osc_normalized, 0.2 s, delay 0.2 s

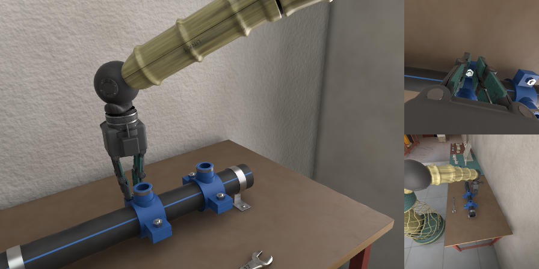R 854 21 96, 0 1 -100, -7 -100 -1, 16. Camera 250 182 453, 80 -46 -37, -51 -86 -4

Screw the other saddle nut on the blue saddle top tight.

[-0.030, -0.033, 0.005, 0.009, 0.004, -0.647, 0.84]
